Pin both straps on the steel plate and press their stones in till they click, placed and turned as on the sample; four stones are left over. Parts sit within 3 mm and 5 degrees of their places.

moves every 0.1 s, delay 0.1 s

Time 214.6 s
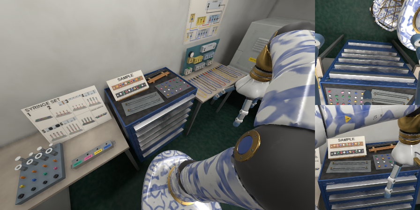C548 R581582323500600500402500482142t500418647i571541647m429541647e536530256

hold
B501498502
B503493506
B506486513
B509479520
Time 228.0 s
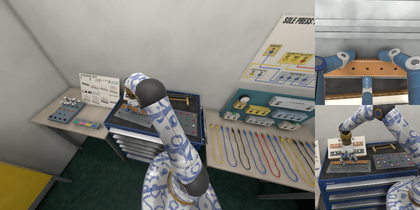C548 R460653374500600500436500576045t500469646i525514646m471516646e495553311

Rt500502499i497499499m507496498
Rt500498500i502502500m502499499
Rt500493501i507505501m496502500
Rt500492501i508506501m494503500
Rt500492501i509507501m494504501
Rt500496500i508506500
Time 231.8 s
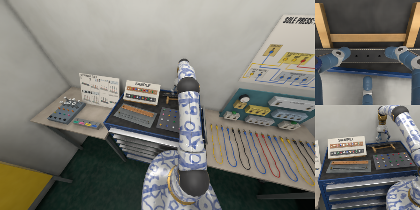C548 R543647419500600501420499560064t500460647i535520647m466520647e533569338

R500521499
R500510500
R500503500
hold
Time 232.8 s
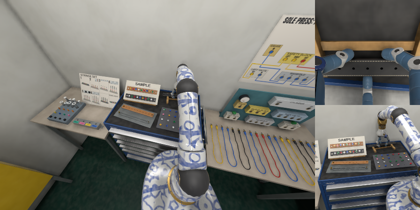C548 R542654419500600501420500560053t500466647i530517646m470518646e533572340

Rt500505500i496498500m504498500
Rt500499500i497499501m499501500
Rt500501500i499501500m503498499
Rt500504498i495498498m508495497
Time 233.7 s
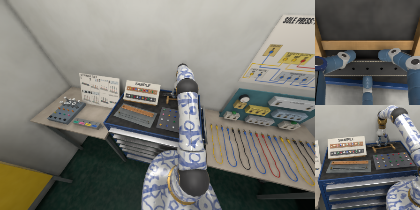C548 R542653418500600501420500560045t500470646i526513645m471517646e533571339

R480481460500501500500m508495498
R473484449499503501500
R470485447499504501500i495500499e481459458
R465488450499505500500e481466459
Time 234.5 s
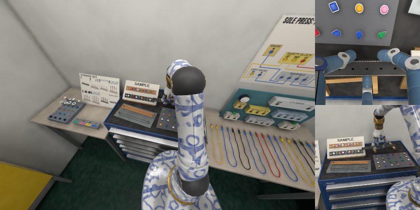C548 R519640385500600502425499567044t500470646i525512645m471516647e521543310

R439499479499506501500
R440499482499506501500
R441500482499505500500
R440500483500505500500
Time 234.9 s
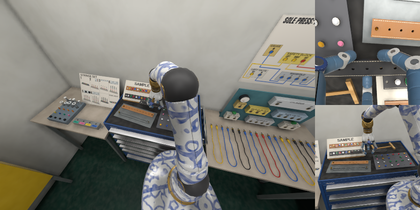C548 R494639375500600500432500573044t500471646i525512645m471516647e514541304

R441500483500504501500
R445500484500503501500i495501499
R450501486
R460502489
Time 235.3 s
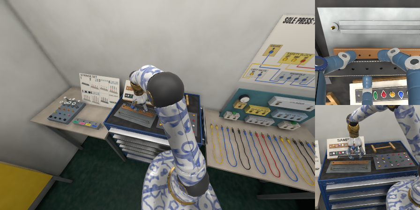C548 R469639367500600500436500577044t500471646i525512645m471516647e505543302

R470503491e484506498
R484502495
hold
hold
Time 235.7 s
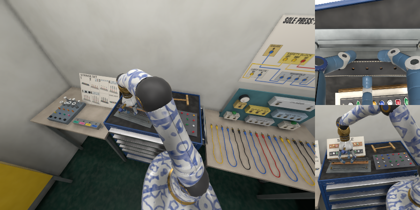C548 R456640363500600500437500577044t500471646i525513645m471516647e498545301

hold
R497508493
R495517487500501500500
R496521489
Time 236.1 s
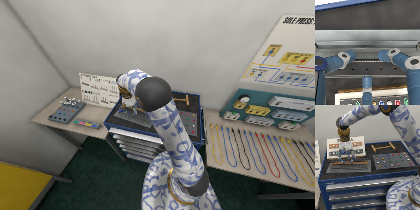C548 R455643361500600500437500577044t500471646i525513645m471516647e498545301

R498520495
R499513498
hold
hold
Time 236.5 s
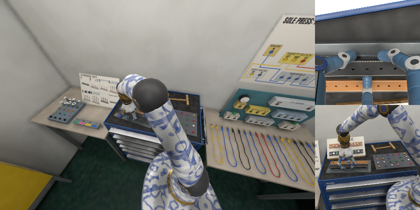C548 R454650359500600500437500578044t500471646i525513645m471516647e496547301

hold
R501501501i495501499m507494497
R501502501
R500504500
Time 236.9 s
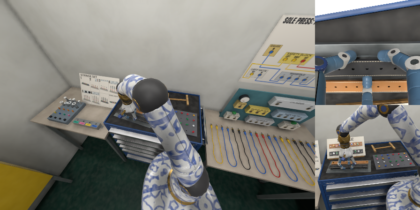C548 R454650359500600500437500578044t500471646i525513645m471516647e496547302

R500506500i497499499m509497498
R500507500
R500506500
R500503500
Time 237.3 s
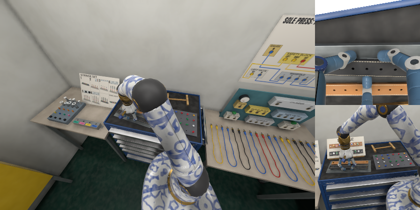C548 R454652359500600500437500578044t500471646i525512645m471516646e495548302

hold
Ri496501499m507495498
hold
Ri497500500m505496499
Rt500501500i499500500m502499500
Rt500499500i501500500m500501500
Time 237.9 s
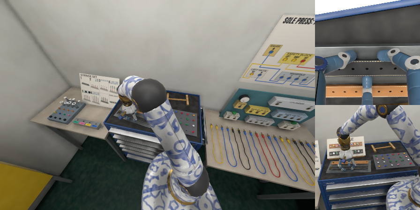C548 R454653359500600501437500578044t500471646i525513645m471516646e495548303

Rt500498500m499501500
Rt500498500i501501500m498501500
Rt500498500i502502500m497502500
Rt500494500i506505500m494504500
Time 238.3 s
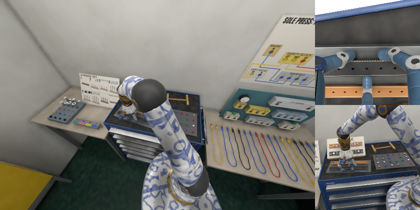C548 R454653359500600500437500578047t500468646i527513645m471517646e495548302

Rt500491500i507506500m492505500
Rt500491501i505505501m492505501
Rt500495501i503503501
R500498500t500499501m495503501
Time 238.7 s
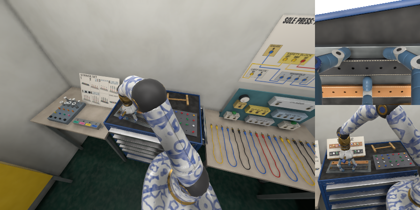C548 R454653359500600500437500578063t500460646i533518646m465520646e495548303

R501489500i502502501
R504478500t500501500i501501500m500500501
R519470499m504498500
R533470499
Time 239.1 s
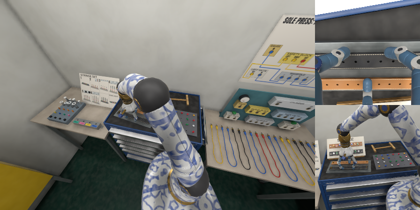C548 R456647359500600500437500578067t500460647i534520647m461522647e497546301

R536476498
R529484499m502499500
R516492499
hold
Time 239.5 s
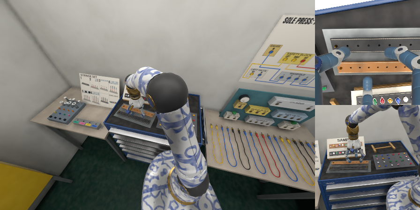C548 R469638359499600501437499578064t500460647i534520646m465520647e506539296

hold
hold
Rt500498500i502501501m498501500
Rt500488503i511506503m489506503
Rt500474503i524514503m476514503
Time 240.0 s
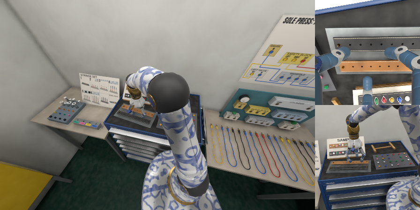C548 R469638359500600500437500578064t500460647i535520647m466520647e507539296

Rt500468501i531518500m472516500
Rt500473498i526515497m474515497
Rt500484497
Rt500489497
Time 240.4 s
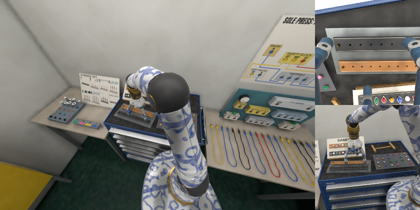C548 R469638358500600500437500578130t500427649i564537649m438536649e507539296

Rt500494498
Rt500497499
Rt500501500i501501500
R504497500t500508500i495497500m504498500
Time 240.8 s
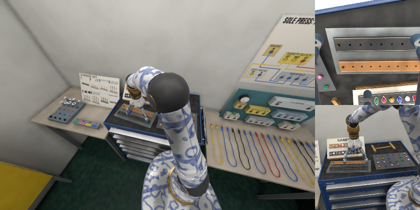C548 R469638358500600500437500578142t500417646i570540647m430541647e507539296

R512491499500498500500t500513500i490494500m509495499
R527491496500492500500t500512500i490494500m509495500
R545499494500485500500t500509499i491495499m509495499
R557506492499480500500t500506500i491495500m509494500
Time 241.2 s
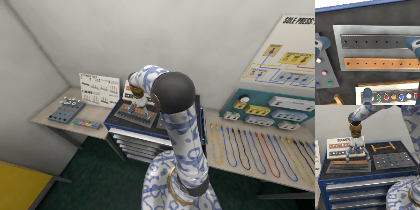C548 R475635358500600500433500574127t500429647i562535647m438536647e511537294

R561508492499476500500t500505500i490495500m509494500
R561508491500475500500t500505500i490494500m510494500
R562509491500474499500t500506500i490494500m510495500
R562509491500474499500t500507500i490494500m510495500
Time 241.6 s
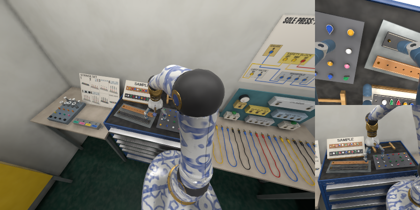C548 R500638355499600500413499549105t500436647i551529647m448530647e522533289

R561508492500474499500t500508500i490494499m510494500
R559509492500476499500t500509500i490494495m510494496
R556511492499479499500t500509500i490494491m510494492
R547514493499484499500t500509500i489494487m510494488
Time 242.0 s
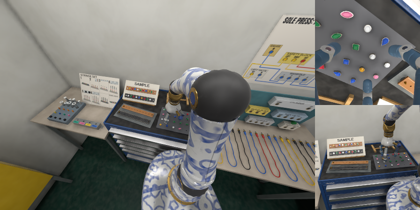C548 R525642352499600500401499513080t500446647i538522645m460523646e529532286

R533516496500490499500t500510497i490494490m511494489
R518514498500494499500t500511492i490495494m510494493
R507507499t500512488i491495498m510494497
Rt500512489i495498500m505497499
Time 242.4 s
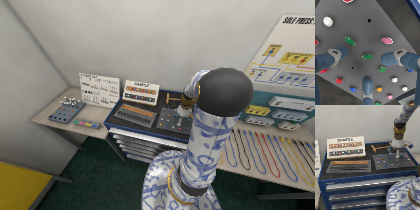C548 R540648350499600500400499496051t500459643i526515633m474515633e532532289

Rt500510493i496498500m505497500
Rt500508497i496498500m504498500
Rt500506499i497498500
Rt500505500
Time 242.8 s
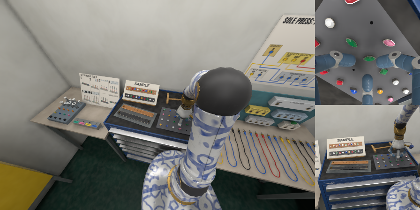C548 R541649350500600500400500495032t500472632i519511632m481511633e532533289

Rt500504500
Rt500502500i499499499m501499499
R499504500500499500500t500502500i500499500m500499500
R498511499500497500500i498499499m502499499
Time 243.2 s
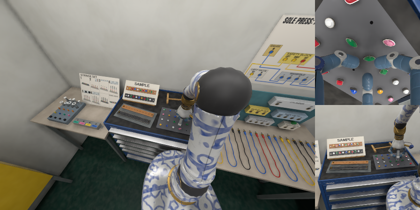C548 R541649350500600500400500496026t500477632i517510632m483510632e532533289

R498515498500497500500t500503499i496498498m504498498
R499514499501498500500t500501500i499500500m501500500
R500510500t500501500i501501501m499501501
hold
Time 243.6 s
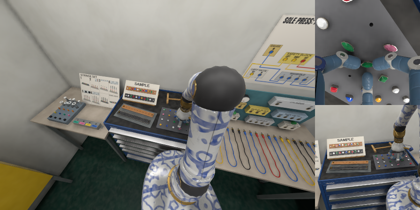C548 R540654349500600500400500492020t500480632i515509631m485509631e531534293

Ri502501501m498501501
hold
hold
Rt500505500i496497500m504498500
hold
